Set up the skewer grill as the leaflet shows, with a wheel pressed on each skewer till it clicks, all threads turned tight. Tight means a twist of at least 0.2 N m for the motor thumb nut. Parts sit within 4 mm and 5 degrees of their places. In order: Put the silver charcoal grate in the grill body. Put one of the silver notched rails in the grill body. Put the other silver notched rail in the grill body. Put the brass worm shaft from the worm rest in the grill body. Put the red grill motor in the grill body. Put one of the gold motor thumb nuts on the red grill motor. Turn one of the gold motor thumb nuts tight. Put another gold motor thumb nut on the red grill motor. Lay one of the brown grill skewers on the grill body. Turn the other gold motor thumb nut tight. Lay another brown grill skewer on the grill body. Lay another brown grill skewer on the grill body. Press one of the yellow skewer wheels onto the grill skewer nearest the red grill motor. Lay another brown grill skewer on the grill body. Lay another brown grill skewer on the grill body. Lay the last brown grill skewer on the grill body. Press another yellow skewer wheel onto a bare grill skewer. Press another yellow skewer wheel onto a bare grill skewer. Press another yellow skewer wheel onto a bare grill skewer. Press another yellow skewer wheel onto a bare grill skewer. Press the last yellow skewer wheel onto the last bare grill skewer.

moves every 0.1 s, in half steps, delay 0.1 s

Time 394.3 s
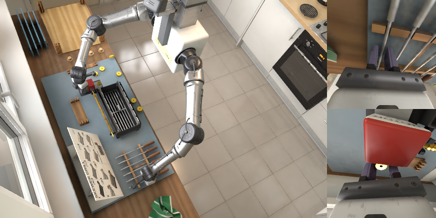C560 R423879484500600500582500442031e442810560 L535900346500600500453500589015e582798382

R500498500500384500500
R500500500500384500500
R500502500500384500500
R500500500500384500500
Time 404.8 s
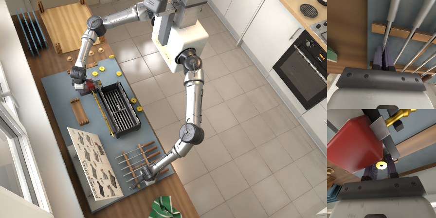C560 R423879484500600500500500400025e442812560 L535900346500600500454500589005e582798382

R502498500500618500500
R502498500500616500500
R501498498498618500500
R501498498498614500510
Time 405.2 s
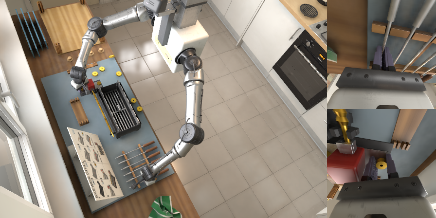C560 R423879484500600500426500433025e443815561 L535900346500600500453500589005e582798382

R501498498500600500506e502504501
R501498498500582500500
R501498498498548500500
R501498498498518500500
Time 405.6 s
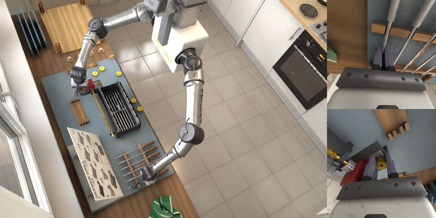C560 R423879484500600500400500494031e444817561 L535900346500600500454500589005e582798382

hold
hold
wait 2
R499500502
hold
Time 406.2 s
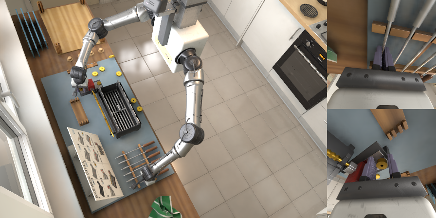C560 R423879484500600500400500496031e444817561 L535900346500600500453500589005e582798382

hold
hold
R500500500500470500500
R498500500500438500500
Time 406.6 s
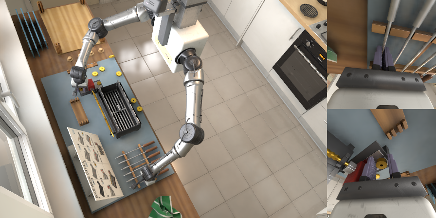C560 R423879484500600500401500489031e444817561 L535900346500600500454500589005e582798382

R498500500500410500500
R500500500500394500500
R502500500500384500500
R500500500500382500500
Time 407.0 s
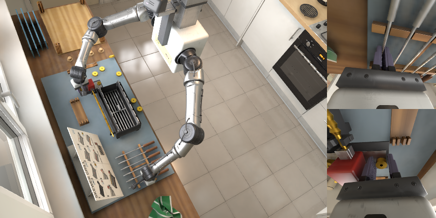C560 R423879484500600500425500434031e443815561 L535900346500600500454500589005e582798382

R500498500500382500500
R500500500500382500500
R500500500500382500500
R500500500500384500500
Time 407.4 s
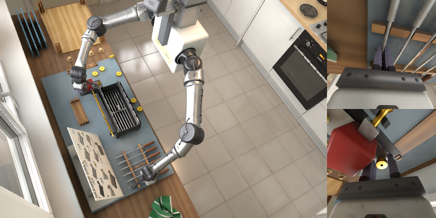C560 R423879484500600500500500400031e442812561 L535900346500600500454500589005e582798382

R500498498500384500500
R500500500500382500500
R500500500500382500500
R500500500500382500500
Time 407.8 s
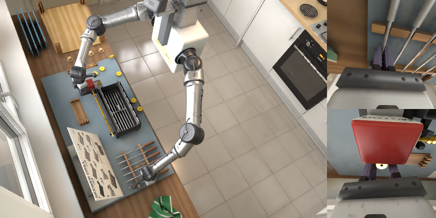C560 R423879484500600500573500432031e442810560 L535900346500600500453500589005e582798382

R500500500500382500500
R500500500500382500500
R500500500500382500500
R500500500500382500500
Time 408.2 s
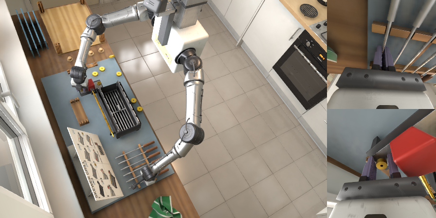C560 R423879484500600500600500509031e441808560 L535900346500600500453500589005e582798382

R500500500500384500500
R500500500500382500500
R500500500500382500500
R500500500500382500500
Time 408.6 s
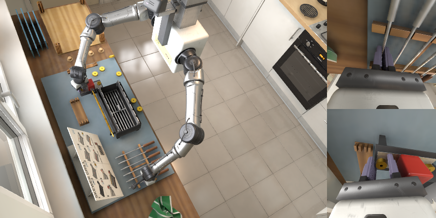C560 R423879484500600500560500580031e441806559 L535900346500600500454500589005e582798382

R500500500500384500500
R500498498500382500500
R500498498500382500500
R500500500500382500500
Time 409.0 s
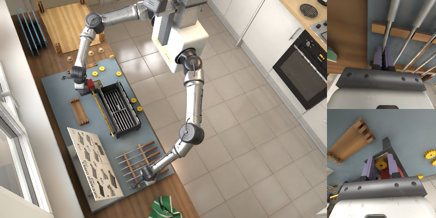C560 R423879484500600500481500598031e440805559 L535900346500600500454500589005e582798382

R500502502500382500500
R500500500500388500488
R500500500500414500500
R500500500500446500500
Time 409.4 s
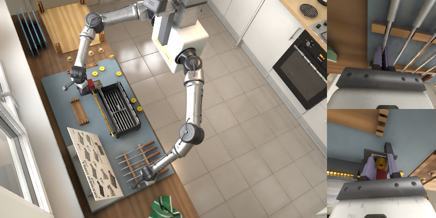C560 R423879484500600499416500554031e440804559 L535900346500600500454500589005e582798382

R500500500502488500500
R500500500500526500500
R500500500500568500500
R500500502500600500500e500500498
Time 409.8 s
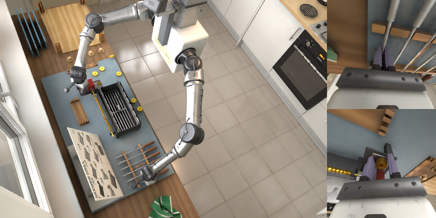C560 R423879484500600500416500554030e440804558 L535900346500600500454500589005e582798382

R500500500500614500500
R498500500500616500500
R498500500500618500500
R498500500500618500500
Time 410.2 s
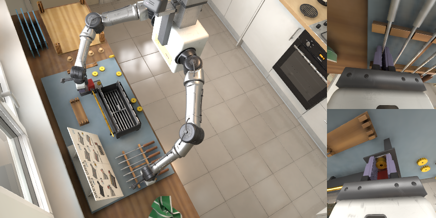C560 R423879484500600500480500598025e440804559 L535900346500600500453500589005e582798382

R498500500500618500490
R498500500500618500500
R498500500500618500500
R499500502500616500500
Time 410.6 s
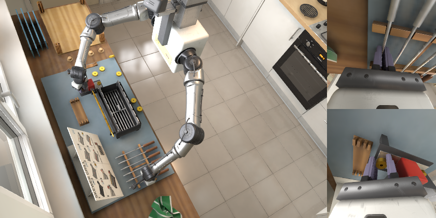C560 R423879484500600500560500580025e441806559 L535900346500600500454500589005e582798382

R499500502500618500500
R499500502500618500500
R499500502500618500500e500502502
R499500502500618500500
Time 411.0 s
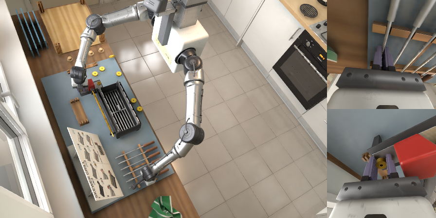C560 R423879484500600500599500510025e441808559 L535900346500600500453500589005e582798382

R499500502500618500500
R499498502500618500500
R500498502500618500500
R500498502500618500500
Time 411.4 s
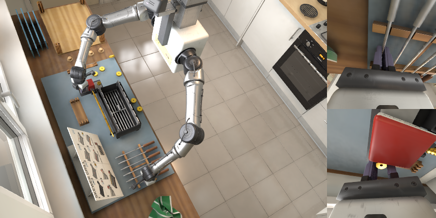C560 R423879484500600500566500425025e442810560 L535900346500600500453500589005e582798382

R500498502500616500500
R500498502500618500500
R500498502500618500500
R500498502500616500500
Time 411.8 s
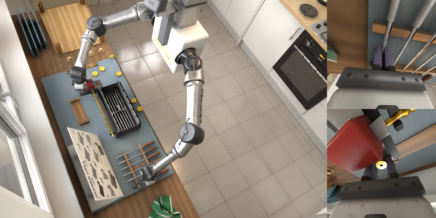C560 R423879484500600500500500400025e442812560 L535900346500600500453500589005e582798382

R500498500500616500500
R500498500500618500500
R500498500500618500500
R500498500500614500510
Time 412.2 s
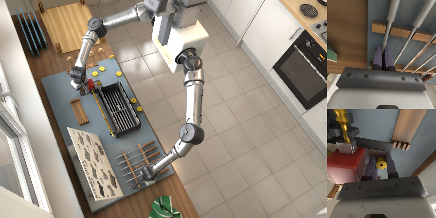C560 R423879484500600500426500433025e443814561 L535900346500600500454500589005e582798382

R500498500500600500506
R500498500500582500500e500504502
R500498500500548500500
R498500500500518500500
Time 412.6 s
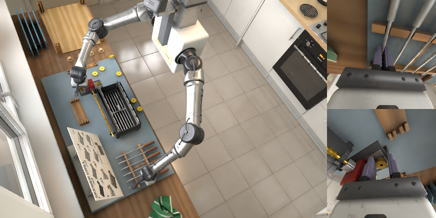C560 R423879484500600500400500493031e444817561 L535900346500600500454500589005e582798382

R500500500
R500500500500500500500
hold
R500500500
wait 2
R500500500500470500500
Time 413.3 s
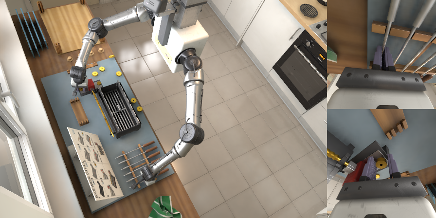C560 R423879484500600500400500496031e444817561 L535900346500600500453500589005e582798382

R500500500500438500500
R500500500500408500500
R500500500500392500500
R500500500500384500500
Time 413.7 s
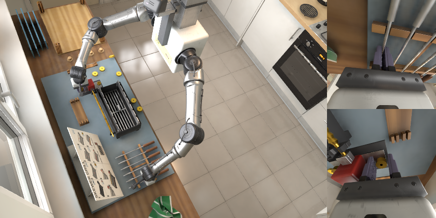C560 R423879484500600500419500441031e443815561 L535900346500600500453500589005e582798382

R500500500500384500500
R500500500500384500500
R500500500500382500500
R500500500500382500500
